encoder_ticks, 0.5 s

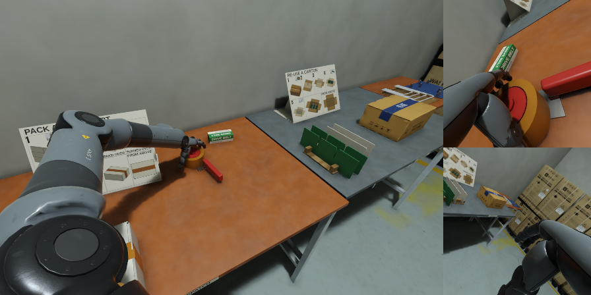R joints -19 72 31 129 59 -60 28, 520 -436 1144, 33 -2 -94, 94 -1 33, 96, tips 21 -14 122, 28 99 125, 6 103 125, -18 103 121. L joints 56 80 -91 67 109 -16 -2, 611 590 850, 4 1 -100, -100 -8 -4, 96, tips 17 30 113, 32 -130 106, 6 -123 114, -19 -120 112. Torso joints 686. Base. Head 37 37. Camera 120 52 1455, 64 47 -61, 60 -80 0
1837,2863,2404,3513,2722,1371,2365,96,21,-14,122,28,99,125,6,103,125,-18,103,121,2690,2953,1016,2815,3288,1863,2023,96,17,30,113,32,-130,106,6,-123,114,-19,-120,112,686,0,0,2048,2465,2472

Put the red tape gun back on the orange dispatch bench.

1837,2863,2404,3513,2722,1371,2365,96,20,-13,122,28,99,126,6,102,124,-17,103,121,2690,2954,1015,2817,3287,1864,2024,96,17,32,109,32,-129,106,6,-125,112,-20,-126,109,687,0,0,2048,2464,2472
